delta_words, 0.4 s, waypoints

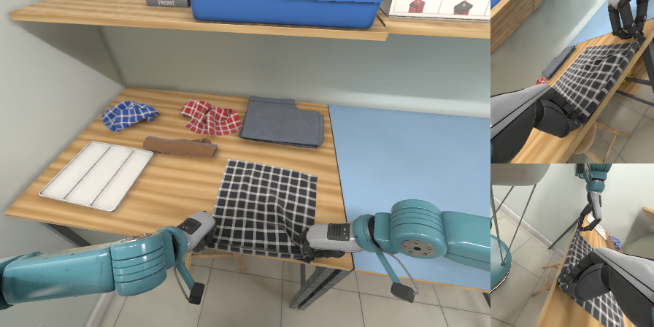R 162 516 180, 1 100 6, -95 -1 32, 0, tips 16 41 123, 21 56 125, 4 56 125. L -93 515 205, 1 100 7, -39 7 -92, 0, tips 14 -44 123, 20 -55 125, 4 -52 123. Base. Head 9 49. Camera 1332, 0 75 66, 100 0 0

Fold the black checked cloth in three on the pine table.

R left 2 down 7 near 8 tipaway 0t500506498i500494498m500498499 L left 2 down 7 near 9 tipnear 1t502487495i500512495m500503499 B500500500
